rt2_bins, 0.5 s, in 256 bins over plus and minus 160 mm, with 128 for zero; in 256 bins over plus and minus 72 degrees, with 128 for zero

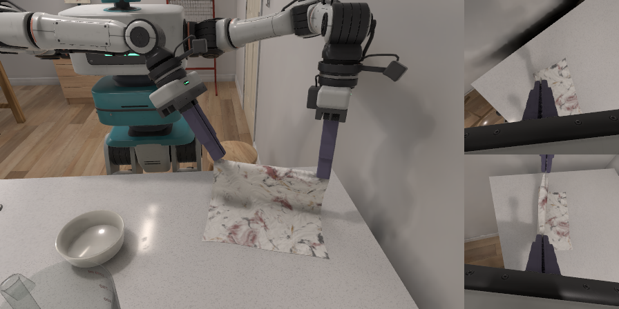R 480 245 123, 29 49 -82, 92 -38 9, 2. L 553 449 119, 17 -1 -99, 88 -45 16, 3. Camera 986 234 453, -83 7 -55, 8 100 1

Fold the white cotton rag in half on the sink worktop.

0 128 128 128 128 128 128 255 127 129 128 128 128 128 243
